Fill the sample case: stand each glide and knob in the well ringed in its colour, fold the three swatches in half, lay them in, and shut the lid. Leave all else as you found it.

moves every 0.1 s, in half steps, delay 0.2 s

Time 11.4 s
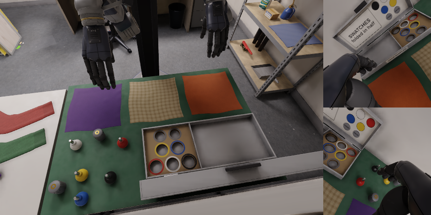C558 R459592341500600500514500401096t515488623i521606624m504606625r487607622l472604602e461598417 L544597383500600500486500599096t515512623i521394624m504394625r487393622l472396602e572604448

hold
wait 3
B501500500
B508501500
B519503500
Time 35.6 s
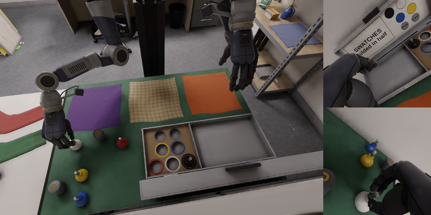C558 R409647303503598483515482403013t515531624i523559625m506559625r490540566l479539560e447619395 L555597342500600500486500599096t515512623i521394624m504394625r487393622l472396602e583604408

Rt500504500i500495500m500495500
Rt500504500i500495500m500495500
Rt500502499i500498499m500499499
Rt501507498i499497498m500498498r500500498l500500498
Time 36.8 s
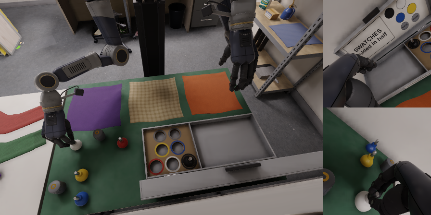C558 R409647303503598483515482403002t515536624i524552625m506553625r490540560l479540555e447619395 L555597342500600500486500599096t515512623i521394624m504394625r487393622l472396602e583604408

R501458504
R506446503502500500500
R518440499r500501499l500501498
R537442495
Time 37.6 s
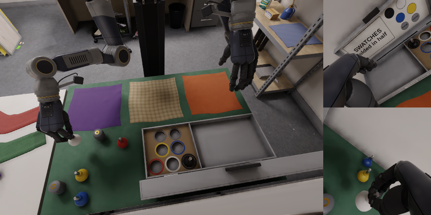C558 R418630302502599483515483403001t515536624i524552625m506553625r490541557l478541551e449617392 L555597342500600500486500599096t515512623i521394624m504394625r487393622l472396602e583604408

R560496492
R562498492
R564496493
R565496495
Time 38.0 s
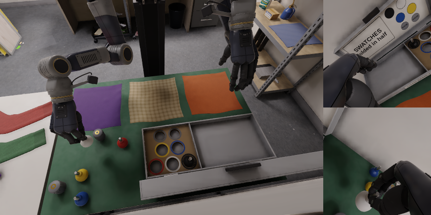C558 R431628299502599483515483403001t515536624i524552625m506553625r489542556l478542551e452617394 L555597342500600500486500599096t515512623i521394624m504394625r487393622l472396602e583604408

R566496493e521498509
R566498493
R568498491
R568498491
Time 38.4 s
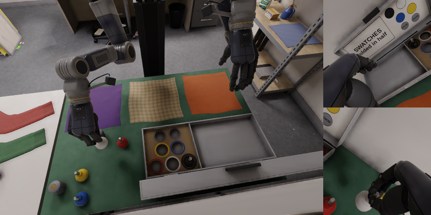C558 R448628297502599483515483403001t515536624i524552625m506553625r489542556l478542551e456617397 L555597342500600500486500599096t515512623i521394624m504394625r487393622l472396602e583604408

R568496491
R568498491
R566498491
R564498491
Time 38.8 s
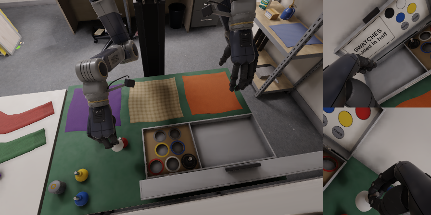C558 R463628295502599484515483403001t515536624i524552625m506553625r489542556l478542551e460616397 L555597342500600500486500599096t515512623i521394624m504394625r487393622l472396602e583604408

R564498489
R567500485
R567502485
R569502485e532482488
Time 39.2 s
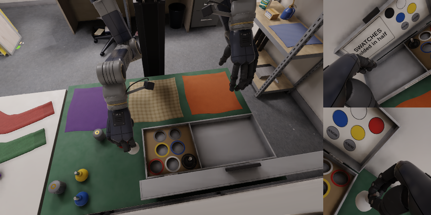C558 R477628292502599484515483403001t515536624i524552625m506553625r489542556l478542551e464614396 L555597342500600500486500599096t515512623i521394624m504394625r487393622l472396602e583604408

R567504483
R565506483
R561506484
R559508484
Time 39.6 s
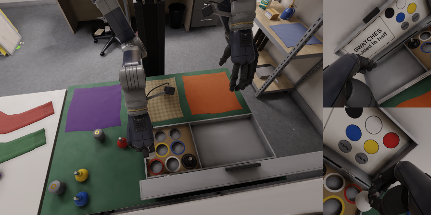C558 R492629288502599484515484403001t515536624i524552625m506553625r489542556l478542551e470610393 L555597342500600500486500599096t515512623i521394624m504394625r487393622l472396602e583604408

R553512485
R546516486
R538524489
R529534494
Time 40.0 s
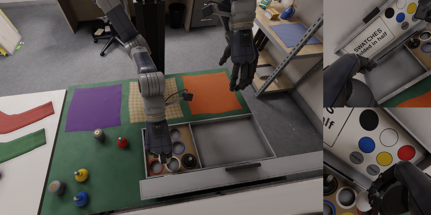C558 R503632285502599484515484403001t515536624i524552625m506553625r489542556l478542551e474607391 L555597342500600500486500599096t515512623i521394624m504394625r487393622l472396602e583604408

R519536497
R513530496
R506518497
hold
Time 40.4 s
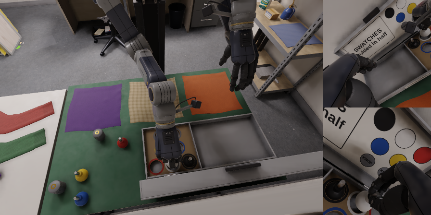C558 R510640283502599484515484403001t515536624i524552625m506553625r489542556l478542551e475605389 L555597342500600500486500599096t515512623i521394624m504394625r487393622l472396602e583604408

hold
R497498504
hold
hold
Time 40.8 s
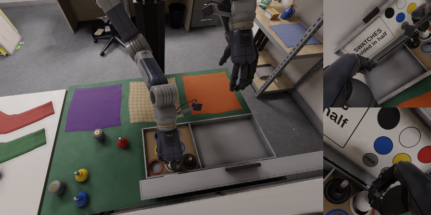C558 R510640283502599483515483403001t515536624i524552625m506553625r489542556l478542551e475605389 L555597342500600500486500599096t515512623i521394624m504394625r487393622l472396602e583604408

hold
R496498501
hold
R496498501
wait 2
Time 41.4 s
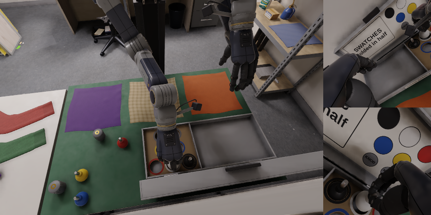C558 R510641283502599483515483403001t515536624i524552625m506553625r489542556l478542551e475605389 L555597342500600500486500599096t515512623i521394624m504394625r487393622l472396602e583604408

R498500502
R497504504
R497508504t500510497m500496498r500501500
R497508504
R498508502
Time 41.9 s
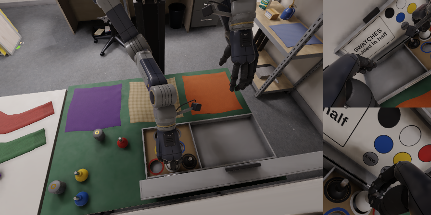C558 R510642283502599483515483403001t515536624i524552625m506553625r489542556l478542551e474606389 L555597342500600500486500599096t515512623i521394624m504394625r487393622l472396602e583604408

R498510502
R498510502
R498508502
R498508502
